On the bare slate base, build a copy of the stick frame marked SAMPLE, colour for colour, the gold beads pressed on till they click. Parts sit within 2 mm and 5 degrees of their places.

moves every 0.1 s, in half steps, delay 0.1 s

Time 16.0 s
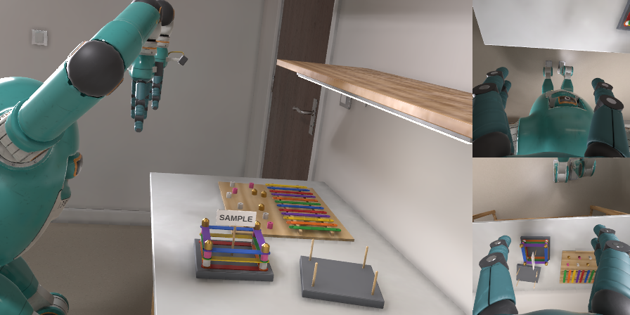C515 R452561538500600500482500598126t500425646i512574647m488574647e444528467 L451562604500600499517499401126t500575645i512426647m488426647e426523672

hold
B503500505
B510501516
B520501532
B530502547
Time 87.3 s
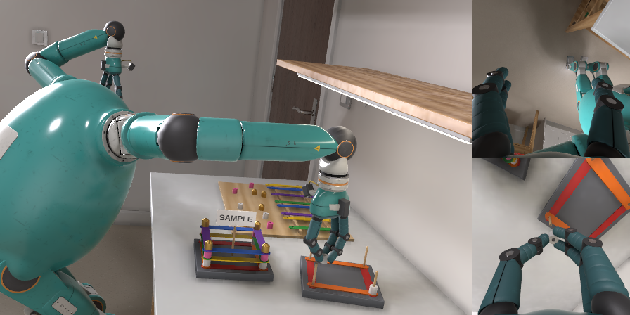C515 R560613491504600502583495556004t500489645i512510647m488511646e483557478 L399580703500600500557500418126t500575645i512426647m488426647e333557706

R486506514500500498500
R493508509
R498512504
R500514500
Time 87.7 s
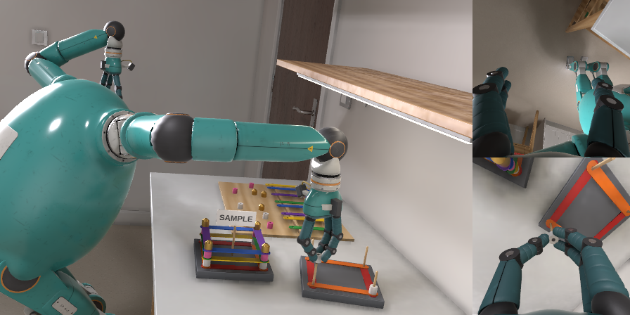C515 R557614493505600502583494556004t500489645i512510647m488511646e480557477 L399580703500600500557500418126t500575645i512426647m488426647e333557706

R500520500
R500530500
R500538500
R498544500e500510498
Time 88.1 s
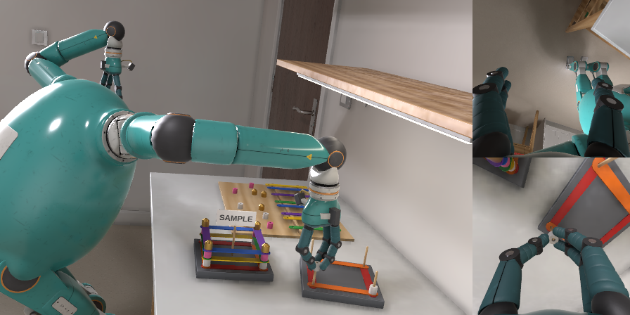C515 R557620493505600503583494556004t500489645i512510647m488511646e480557477 L399580703500600500557500418126t500575645i512426647m488426647e333557706

R498540500
R500530500
R500516502t500507497m500493497
hold
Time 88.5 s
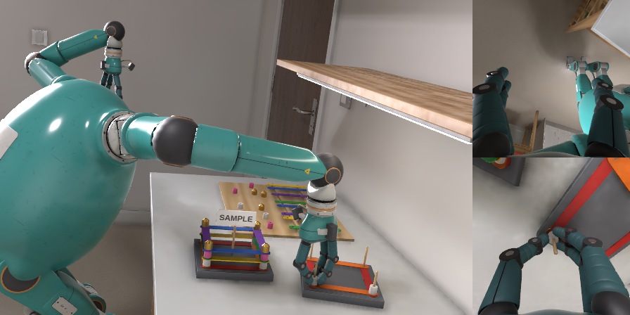C515 R557628493505600502583494556004t500489645i512510647m488511646e481558476 L399580703500600500557500418126t500575645i512426647m488426647e333558706

R500500500
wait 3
Rt500504499i500497499m500497499
Rt500501500i500499500m500499500
R500500500t500498500i500502500m500502500
Rt500497500i500503500m500503500
Rt500496500i500504500m500504500
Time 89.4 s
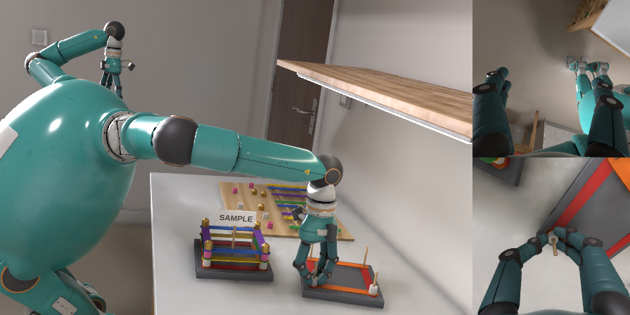C515 R557628493505600502583494556007t500487645i512512647m488512646e481558476 L399580703500600500557500418126t500575645i512426647m488426647e333558706

Rt500494500i500506500m500506500
hold
Rm500503500
hold
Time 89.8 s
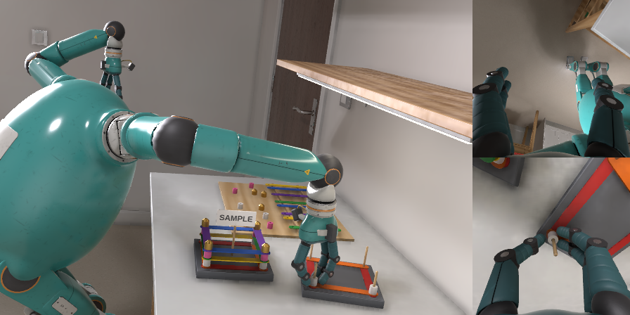C515 R557628493505600502583494556018t500482645i512517647m488517646e481558476 L399580703500600500557500418126t500575645i512426647m488426647e333558706

hold
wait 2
R500492500
R500478500
R500456500
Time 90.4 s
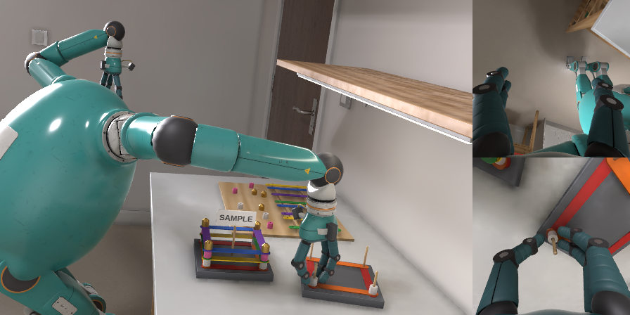C515 R557626493505600502583494556020t500481645i512518647m488518646e481558476 L399580703500600500557500418126t500575645i512426647m488426647e333558706

R500436498
R496436516
R490454547
R484472577e512502504
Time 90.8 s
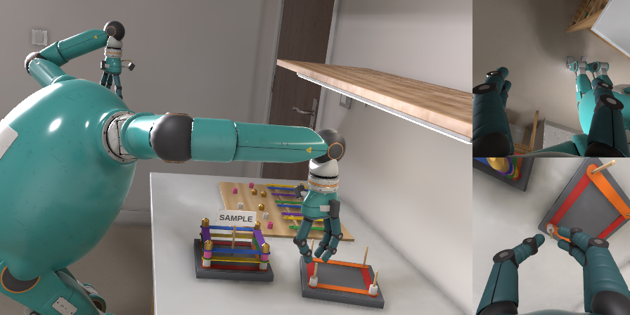C515 R556614496506600503583494556020t500481645i512518647m488518646e480557476 L399580703500600500557500418126t500575645i512426647m488426647e333557706

R480488594498500502500e517502506
R477496604e525498511
R474500606500500502500e528496514
R472500605e536494519
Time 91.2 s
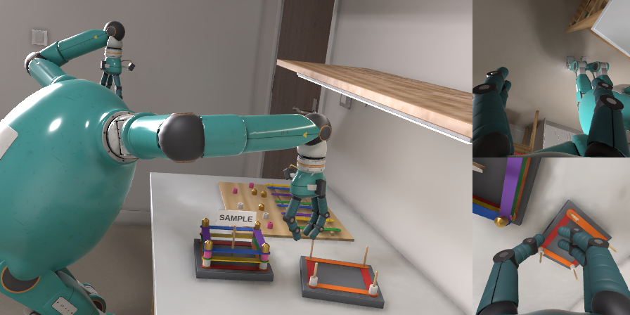C515 R552611517505600501583495556020t500481645i512518647m488518646e483557478 L399580703500600500557500418126t500575645i512426647m488426647e333557706

R470500605502500502500e541494523
R470500607e547494528
R468500605500500502500e550494533
R469502603500500502500
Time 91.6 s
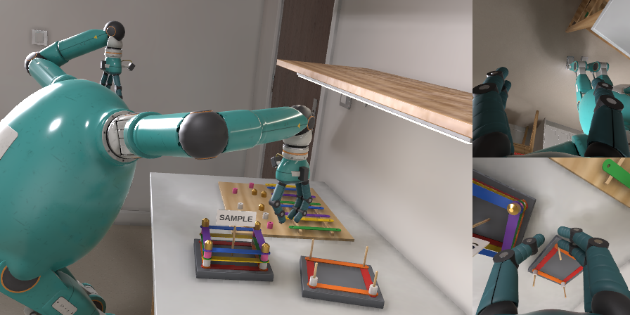C515 R545611541504600501583496556020t500481645i512518647m488518646e492555483 L399580703500600500557500418126t500575645i512426647m488426647e333557706

R467508603
R465514602502500502500
R465520598
R463520600500500502500
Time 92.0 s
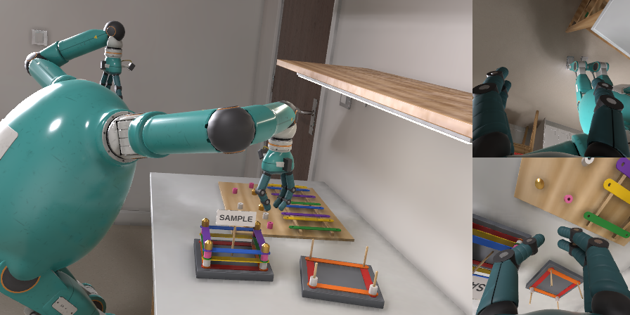C515 R538613564503600501583497556020t500481645i512518647m488518646e504554492 L399580703500600500557500418126t500575645i512426647m488426647e333558706

R463520600500500502500
R461522600e556496582
R459520600502500502500e551494589
R460518596e545496592
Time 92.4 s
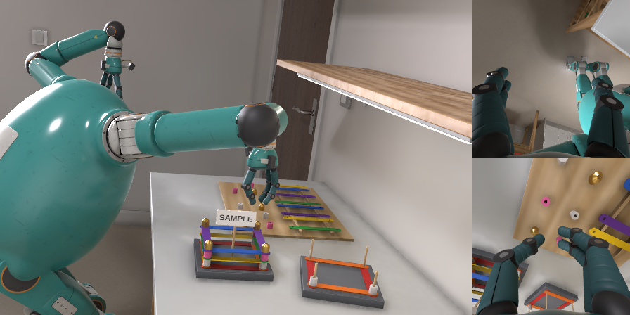C515 R529618586502600500583499556020t500481645i512518647m488518646e518553509 L399580703500600500557500418126t500575645i512426647m488426647e333557706

R460520592500500502500e538498594
R465518582
R472514565
R480510544502500502500
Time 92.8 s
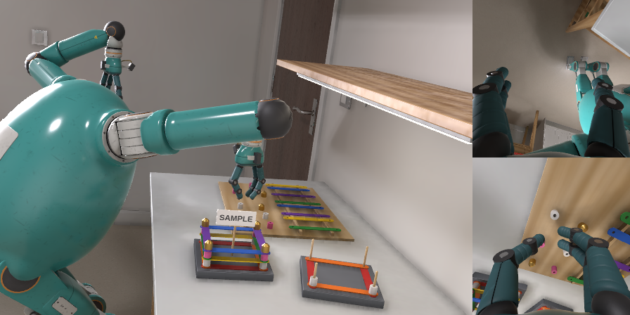C515 R521622606501600500583500556020t500481645i512518647m488518646e527552529 L399580703500600500557500418126t500575645i512426647m488426647e333558706

R489504523
R497502510
hold
R500500500
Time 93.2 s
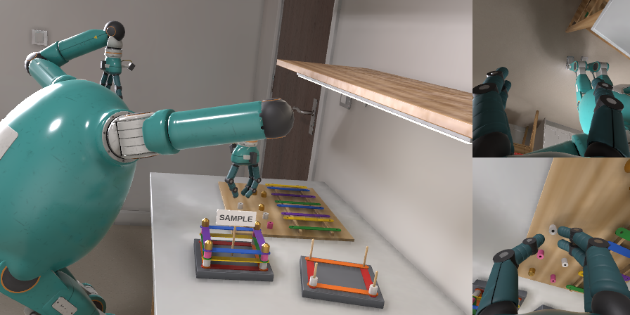C515 R519623610500600500583500556020t500481645i512518647m488518646e529553536 L399580703500600500557500418126t500575645i512426647m488426647e333558706

hold
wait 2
R500510500
R498522500
R498530502
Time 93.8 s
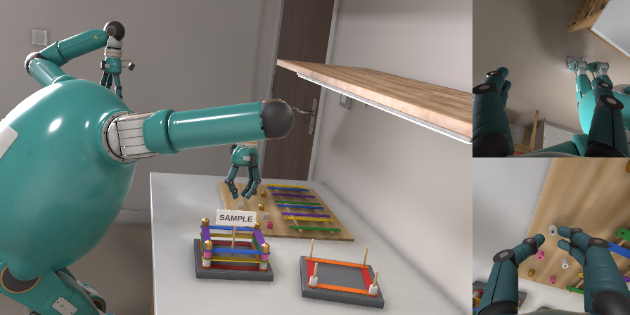C515 R519625610500600500583500556020t500481645i512518647m488518646e529554536 L399580703500600500557500418126t500575645i512426647m488426647e333558706

R500532500
R500526500
R500516500
R500508500
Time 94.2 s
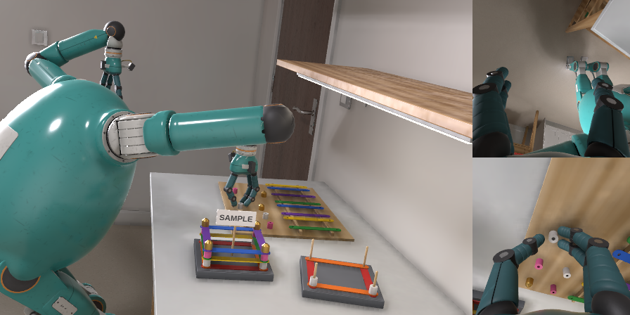C515 R519631611500600500583500556020t500481645i512518647m488518646e530556537 L399580703500600500557500418126t500575645i512426647m488426647e333558706

hold
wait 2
Rt500505500i500494500m500495500
hold
Rt500505500
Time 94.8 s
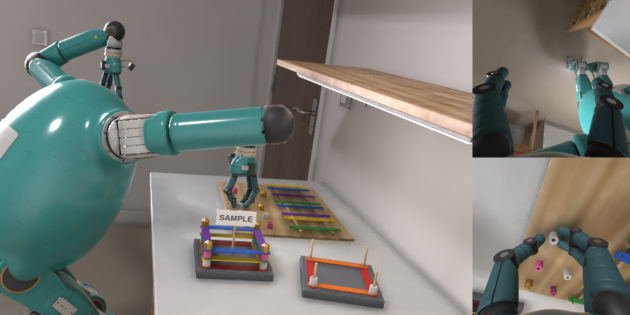C515 R519631611500600500583500556016t500483645i512516647m488516647e530557537 L399580703500600500557500418126t500575645i512426647m488426647e333558706

Rt500505500i500494500m500495500
Rt500505500i500494500m500495500
Rt500505500i500494500m500495500
Rt500502499i500498499m500499499
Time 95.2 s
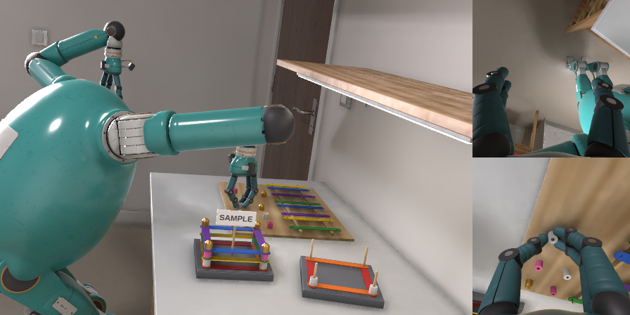C515 R519631611500600500583500556006t500487646i512511648m488511647e530557537 L399580703500600500557500418126t500575645i512426647m488426647e333558706

Rt500505497i500496497m500497498
Rt500508496i500494496m500495497
Rt500509496i500493497m500494498
R500492500m500494498
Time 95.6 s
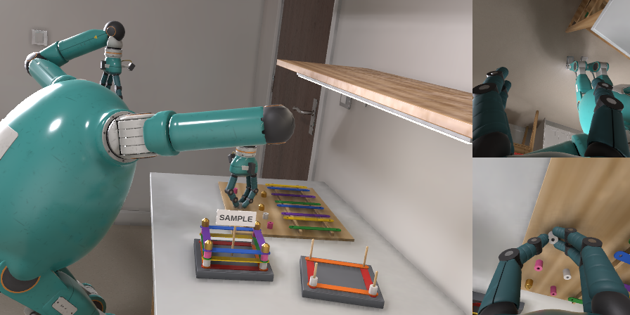C515 R519631611500600500583500556005t500488645i512510646m488511646e530557537 L399580703500600500557500418126t500575645i512426647m488426647e333558706

R500480500
R505462495
R510446485
R526448467
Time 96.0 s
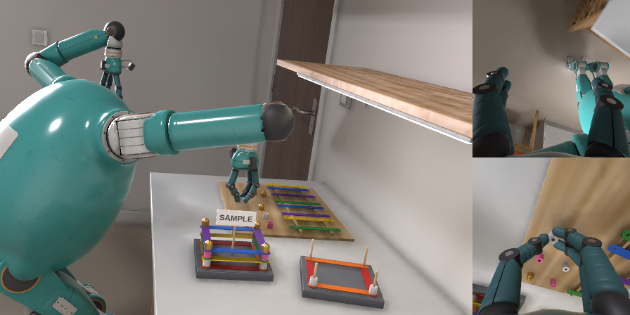C515 R520625610500600500583500556004t500489645i512510647m488511646e529555536 L399580703500600500557500418126t500575645i512426647m488426647e333558706

R548470442e480486437
R562486425500500498500
R566492422
R569494418
